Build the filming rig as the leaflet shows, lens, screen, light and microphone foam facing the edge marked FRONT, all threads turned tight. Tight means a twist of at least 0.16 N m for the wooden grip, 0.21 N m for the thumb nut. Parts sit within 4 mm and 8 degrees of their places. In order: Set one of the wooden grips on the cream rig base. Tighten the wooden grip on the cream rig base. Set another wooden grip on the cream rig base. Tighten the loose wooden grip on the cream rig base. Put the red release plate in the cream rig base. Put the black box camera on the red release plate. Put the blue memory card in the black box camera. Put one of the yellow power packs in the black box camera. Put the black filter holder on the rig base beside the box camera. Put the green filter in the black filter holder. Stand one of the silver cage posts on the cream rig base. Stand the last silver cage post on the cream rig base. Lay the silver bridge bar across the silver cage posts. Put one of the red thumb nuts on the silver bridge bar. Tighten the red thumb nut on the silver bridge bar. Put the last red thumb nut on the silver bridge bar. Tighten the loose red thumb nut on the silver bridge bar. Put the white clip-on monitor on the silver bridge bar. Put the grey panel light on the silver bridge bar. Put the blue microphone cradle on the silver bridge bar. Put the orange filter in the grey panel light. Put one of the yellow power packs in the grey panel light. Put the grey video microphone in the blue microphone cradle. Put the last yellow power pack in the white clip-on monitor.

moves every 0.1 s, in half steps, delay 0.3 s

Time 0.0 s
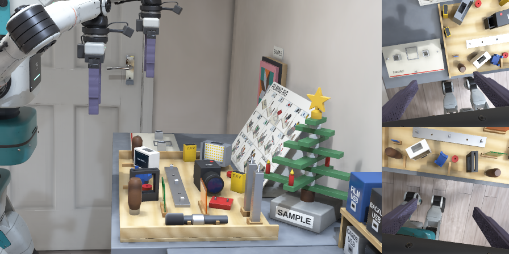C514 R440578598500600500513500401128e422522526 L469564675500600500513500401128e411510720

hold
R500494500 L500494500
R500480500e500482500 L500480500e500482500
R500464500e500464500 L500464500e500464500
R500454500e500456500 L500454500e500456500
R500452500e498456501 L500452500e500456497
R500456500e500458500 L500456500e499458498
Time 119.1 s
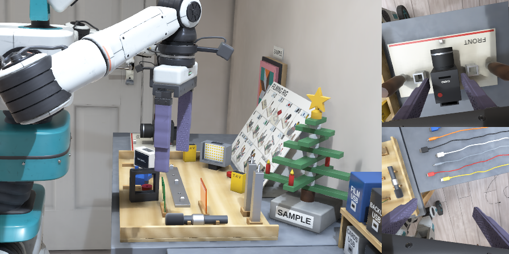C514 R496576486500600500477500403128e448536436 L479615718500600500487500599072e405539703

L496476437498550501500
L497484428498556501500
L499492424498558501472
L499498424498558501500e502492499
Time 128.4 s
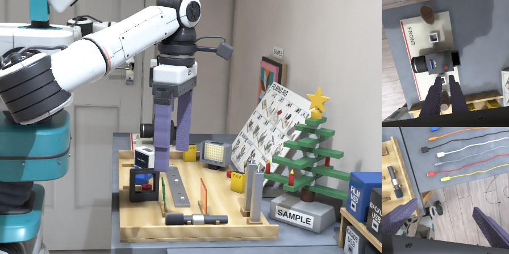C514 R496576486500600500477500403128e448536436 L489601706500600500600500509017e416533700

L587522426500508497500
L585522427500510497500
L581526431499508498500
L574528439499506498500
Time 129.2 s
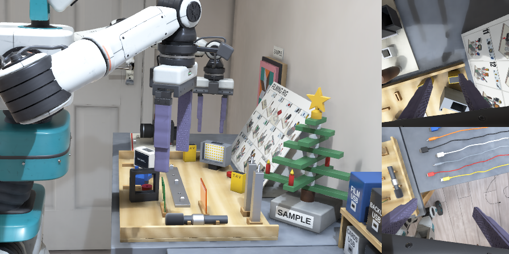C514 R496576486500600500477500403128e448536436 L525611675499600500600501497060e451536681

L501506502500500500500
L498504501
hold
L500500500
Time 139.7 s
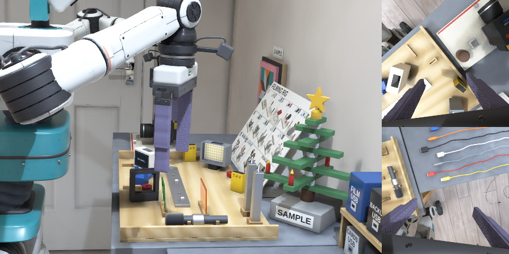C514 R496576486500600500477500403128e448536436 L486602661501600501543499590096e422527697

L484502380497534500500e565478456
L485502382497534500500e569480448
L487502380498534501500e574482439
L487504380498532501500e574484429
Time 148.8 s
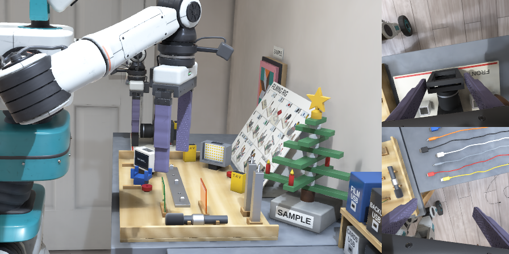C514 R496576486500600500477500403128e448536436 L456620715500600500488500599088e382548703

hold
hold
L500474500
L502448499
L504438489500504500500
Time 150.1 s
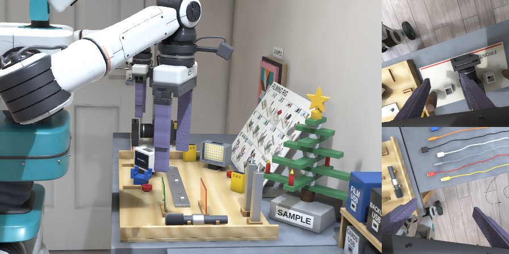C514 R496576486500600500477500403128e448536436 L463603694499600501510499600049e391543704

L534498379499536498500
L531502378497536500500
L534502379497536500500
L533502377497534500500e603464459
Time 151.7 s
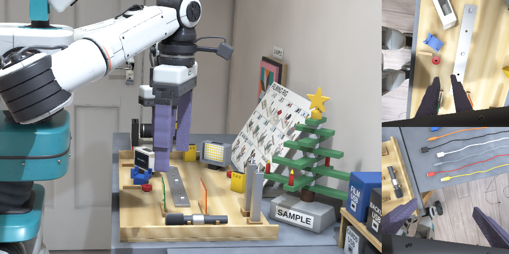C514 R496576486500600500477500403128e448536436 L487604586499600501593500536025e466523653

L509522444498516497500
L507518474
L504512492
L503506500
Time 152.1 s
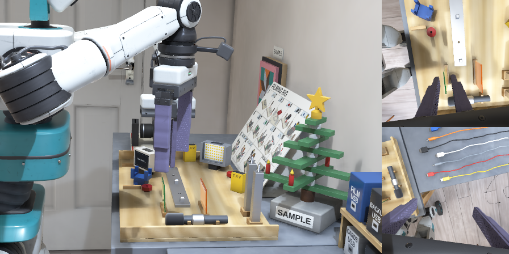C514 R496576485500600500477500403128e448536436 L490606565499600501599501516025e472527635

L501504502
hold
hold
hold
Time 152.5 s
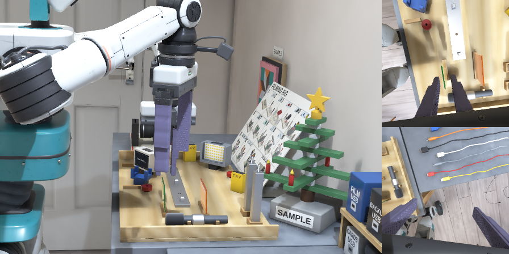C514 R496576486500600500477500403128e448536436 L490609563500600500599500514025e472528634

L500518500
L500534500
L499534498
L499526498
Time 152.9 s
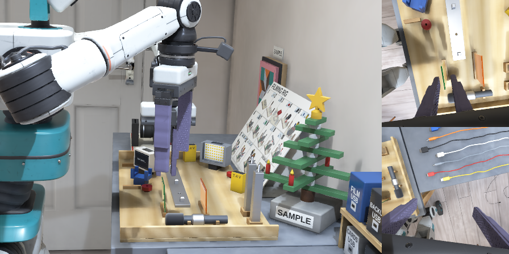C514 R496576486500600500477500403128e448536436 L490610563500600500599500514025e472529634

L500514500
hold
hold
L500500500498500501475
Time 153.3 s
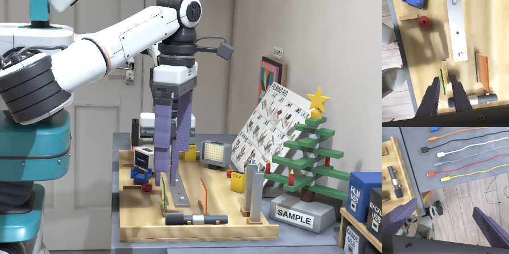C514 R496576486500600500477500403128e448536436 L490616562500600500599500514025e473532634

hold
hold
hold
hold
hold
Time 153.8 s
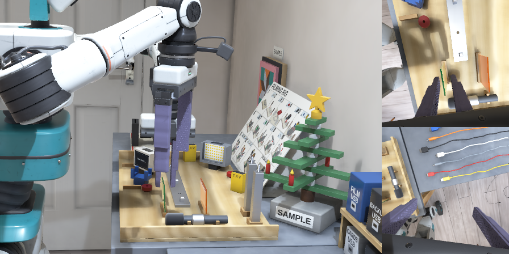C514 R496576486500600500477500403128e448536436 L490616562500600499599500514025e473532634

hold
hold
L500478500
L499452506
L498440530
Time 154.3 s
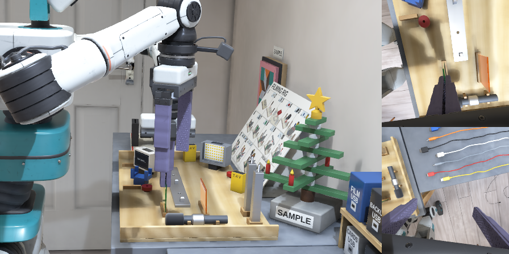C514 R496576486500600500477500403128e448536436 L490616562500600499599500514002e473532634

L495438558e481458553
L491444586
L486452605501502502500
L485460614
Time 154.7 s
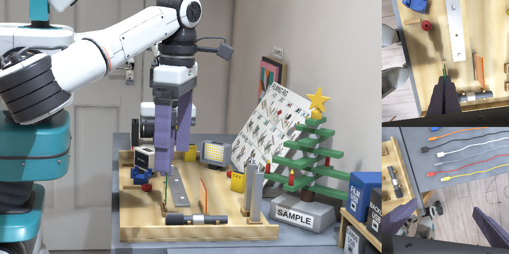C514 R496576485500600500477500403128e448536436 L490606567500600499599500514002e470525641

L483464618
L482464616
L481466617
L479474619e425500585
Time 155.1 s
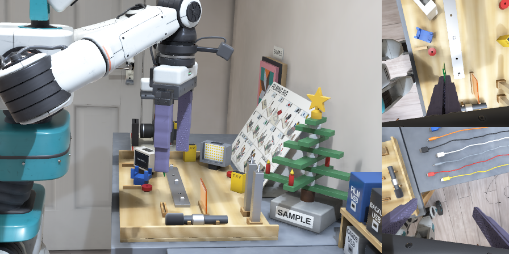C514 R496576486500600500477500403128e448536436 L488597587500600499599500513002e463521658

L477482620e418506580
L476490621e414518575
L476494621e412528569
L474498622e409528559
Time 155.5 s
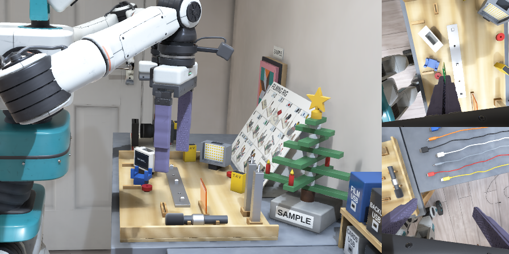C514 R496576486500600500477500403128e448536436 L483589615500600499599500513002e443522684

L474500622
L471498622
L470498620503500500500
L470498620
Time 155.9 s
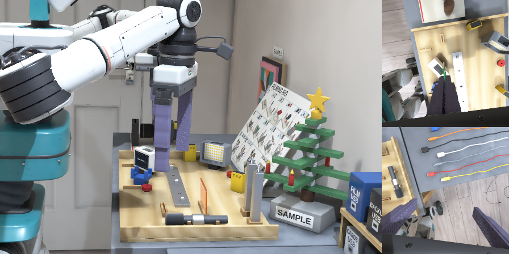C514 R496576486500600500477500403128e448536436 L478588639500600499599500513002e428526695

L469498622
L466498621
L465498620
L463498621
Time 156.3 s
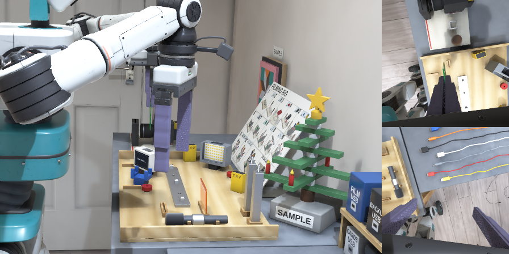C514 R496576486500600500477500403128e448536436 L471587668500600499599500513002e403536703

L462500619
L462504614
L466510606
L474522579
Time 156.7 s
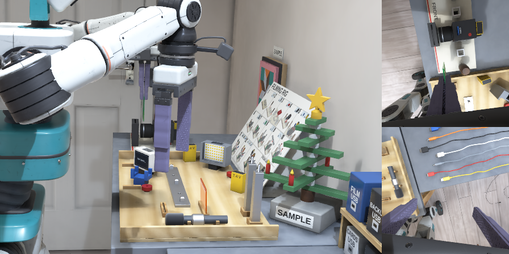C514 R496576486500600500477500403128e448536436 L463586694501600499599500513002e390542704

L483528549503502500500
L491522525
L499512508
L501508502
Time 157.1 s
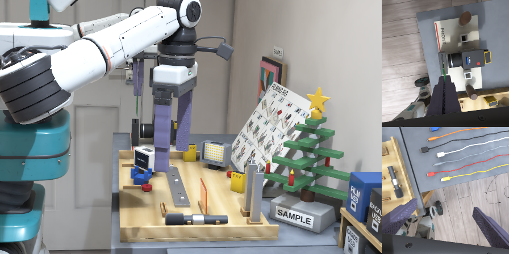C514 R496576486500600500477500403128e448536436 L457589712500600499599500513002e386544703

hold
L500502500
hold
hold
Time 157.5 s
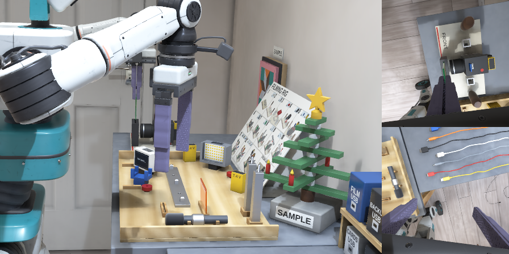C514 R496576486500600500477500403128e448536436 L456592715500600500599500512002e384545703

hold
L500502500
L498506501
L498506501
L498506501498498501500
L500508500
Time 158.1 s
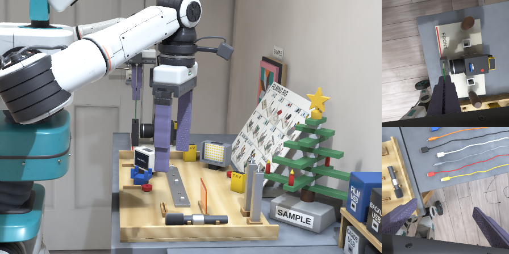C514 R496576486500600500477500403128e448536436 L456593715500600500599500512002e384545703

L500510500
L500510500
L500512500
L500512500
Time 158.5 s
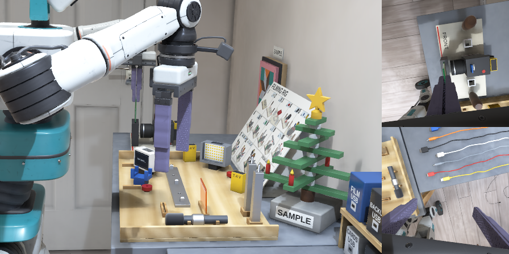C514 R496576486500600500477500403128e448536436 L456595715500600499599500513002e384545703

L500510500
L499510498
L499510498
L500510500
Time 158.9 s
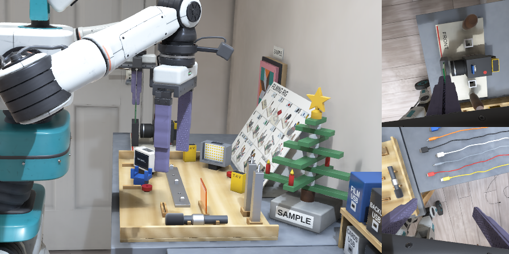C514 R496576486500600500477500403128e448536436 L456597715500600499599500513002e383546703

L500510500
L500512500
L500512500
L500510500
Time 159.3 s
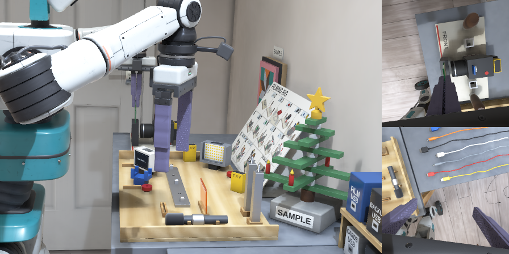C514 R496576486500600500477500403128e448536436 L456599715500600499599500513002e383546703

L500510500
L500512500
L498512501
L500510500
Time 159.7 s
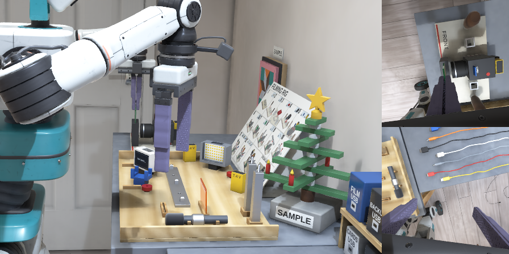C514 R496576486500600500477500403128e448536436 L456602715500600499599500513002e383546703

L500510500
L500510500
L500510500
L500510500
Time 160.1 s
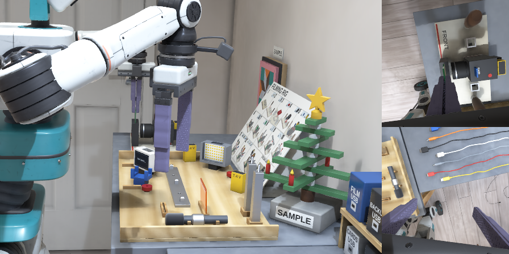C514 R496576486500600500477500403128e448536436 L456605715500600499599500513002e382546703

L500510500
L500510500
L500512500
L500512500
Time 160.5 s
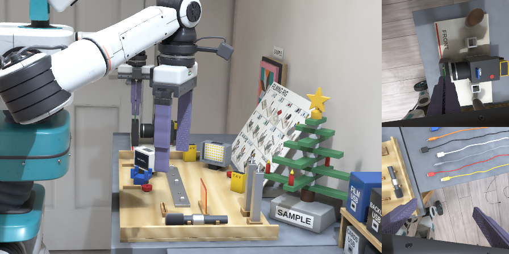C514 R496576486500600500477500403128e448536436 L456607715500600499599500513002e382546703

L500510500
L500510500
L499510498
L500510500
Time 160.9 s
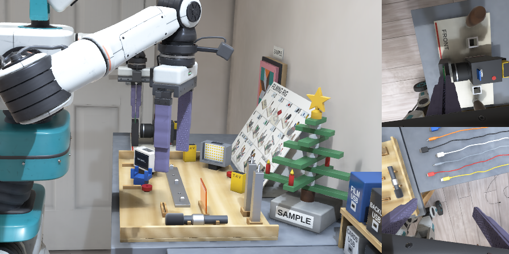C514 R496576486500600500477500403128e448536436 L456609715500600499599500513002e382547703

L500510500
L500506500
hold
hold
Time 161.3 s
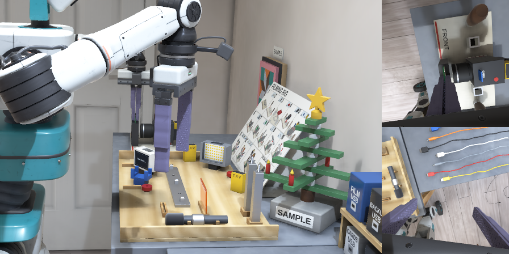C514 R496576486500600500477500403128e448536436 L456612715500600499599500513002e382547703

L500500500
hold
hold
hold
L500502500500500500515
hold
L500504500
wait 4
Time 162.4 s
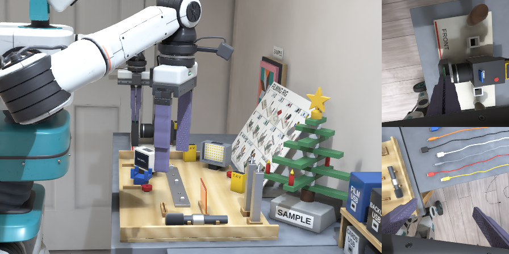C514 R496576486500600500477500403128e448536436 L455612715500600499599500513010e382547703

hold
hold
L500478500
L502458499500500500525
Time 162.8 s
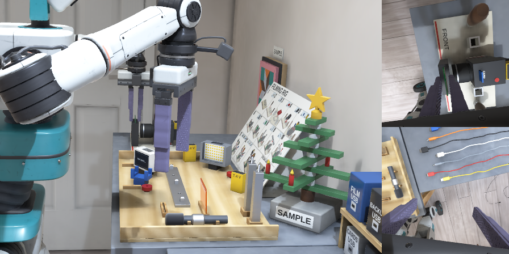C514 R496576486500600500477500403128e448536436 L456612715500600499599500513017e382547703

L509452488
L520456474500498500500
L538470452501494502500
L553488435501492502500
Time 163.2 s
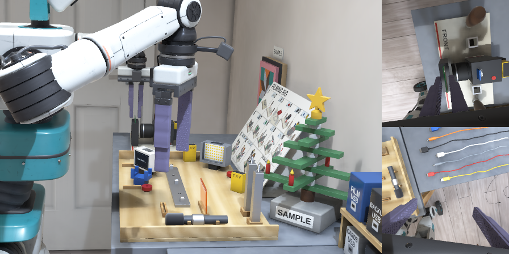C514 R496576486500600500477500403128e448536436 L456606715500600499599500513017e382546703

L557510430500492500500
L552524433499494498500
L537526450499496498500
L525520467
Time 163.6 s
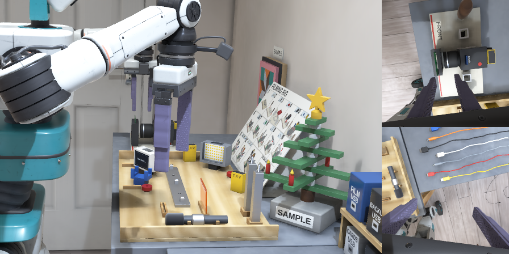C514 R496576486500600500477500403128e448536436 L465601703499600500598501518042e392544704

L513510484500498500500
hold
hold
hold
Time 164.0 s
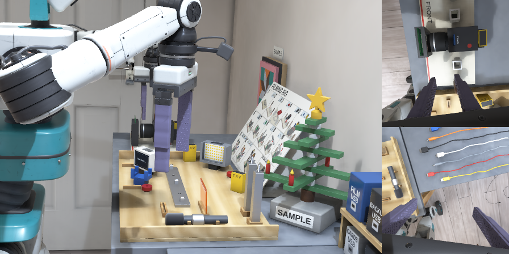C514 R496576486500600500477500403128e448536436 L472606694500600500598500520042e399543704

hold
B500500499
B500500491
B500500477
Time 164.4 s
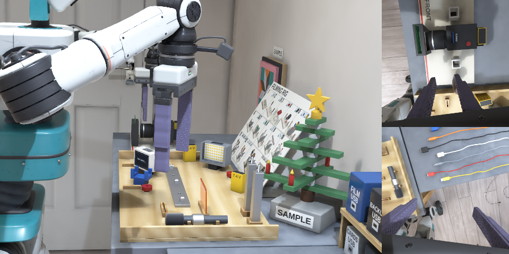C514 R496576486500600500477500403128e448536436 L473606693500600500598500521042e398543704

R499500498 L502500499 B500500460
B500500447
L500500497 B500500438
R499500498 L500500497 B500500433
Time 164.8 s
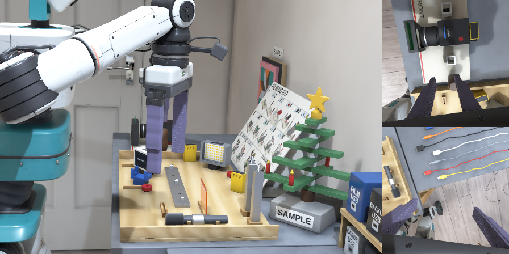C514 R491576479500600500470500405128e439536433 L481606688500600500599500514042e408543703

B500500433
B500500438
B500500448
L500500503 B500500460
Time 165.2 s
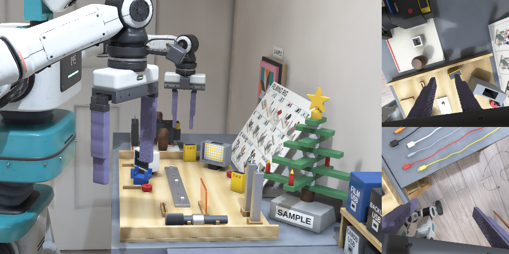C514 R472576462500600500452500412128e411537427 L504606668499600500600501494042e435543698

R501500502 B500500476
L500500503
R502500503 L500500503499500498500
hold
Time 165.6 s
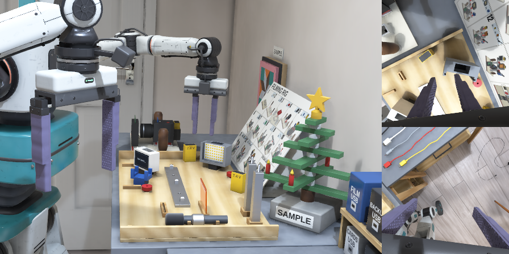C514 R458576453500600500441500419128e394537426 L516606654499600500598501482042e452543692

R500500500
hold
hold
hold
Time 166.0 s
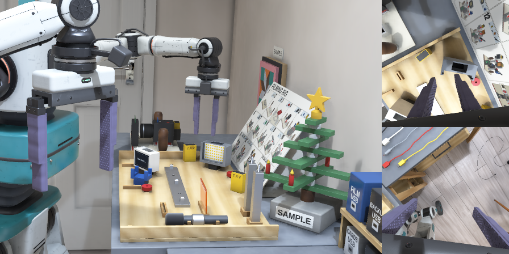C514 R459576454500600500441500419128e395536426 L516606655500600500598500482042e451543693

L505492481500498500500
L512482454500496500500
L520478428500494500500
L526476408500492500500
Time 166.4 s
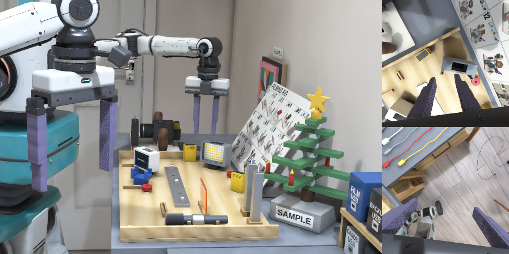C514 R458576453500600500441500419128e394536426 L516606654500600500598500482042e451543693

L529476395500490500500
L531478391500490500500
L530478390500490500500e572478436
L530476390500490500500e567474429
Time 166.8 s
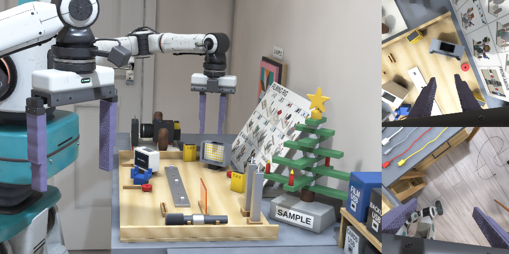C514 R458576453500600500441500419128e394536426 L521601637500600500599500487042e462541687

L533476390499492498500e563476422
L532478388499492498500
L532476388499490498500
L530476390499490498500
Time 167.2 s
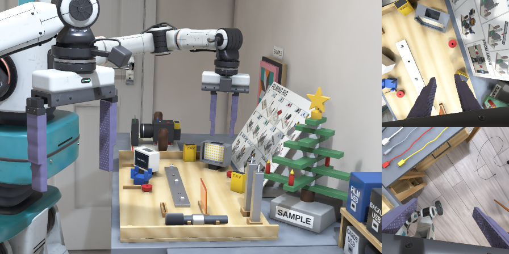C514 R458576453500600500441500419128e394536426 L529595610500600501600500495042e482535667

L530478390499490498500
L533480390499490498500
L533482390499492498500
L532488388499492498500
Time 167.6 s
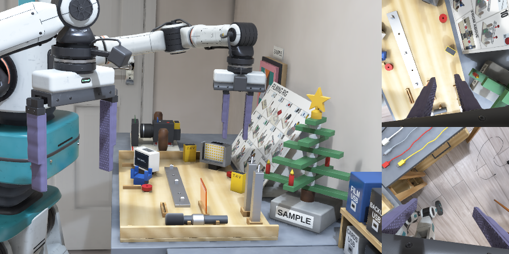C514 R458576453500600500441500419128e394536426 L535590585499600501600501503042e493532646

L530500392499490498500
L527510402499492498500
L523518426500494497500
L517520451500496497500
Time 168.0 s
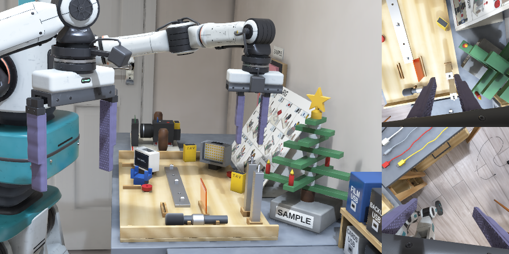C514 R458576453500600500441500419128e394536426 L542588561499600500599501511042e496530619

L511516476
L506512495
hold
L501504502
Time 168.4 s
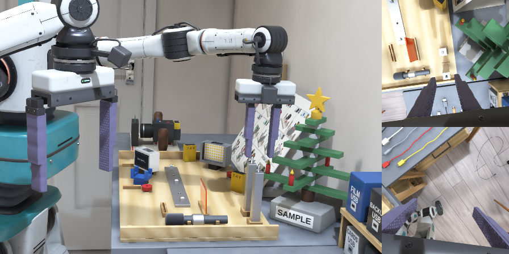C514 R458576453500600500441500419128e394536426 L545591548499600501599501514042e494533602

hold
hold
hold
L500514500
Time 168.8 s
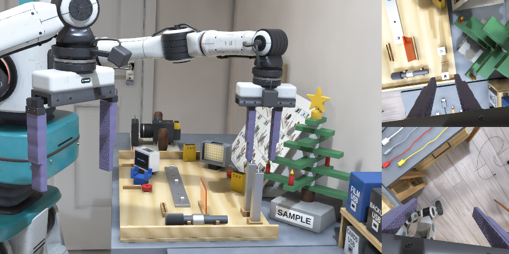C514 R458576453500600500441500419128e394536426 L545592549500600500599500514042e495533603

L498530501
L500540503
L501542502
L500542500
L500538500
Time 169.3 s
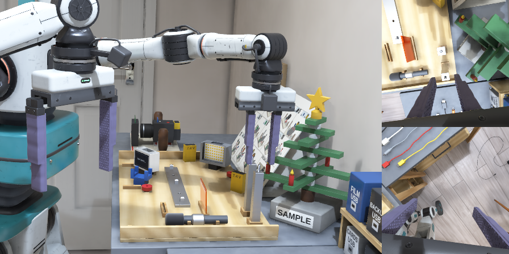C514 R458576453500600500441500419128e394536426 L545597549500600501599500514042e495536604

L500530500
L500520500
hold
L500502500
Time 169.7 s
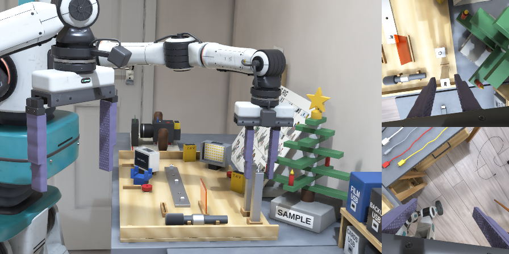C514 R458576453500600500441500419128e394536426 L545605549500600500599500514042e496540605

L500500500498500501466
L500502500
hold
hold
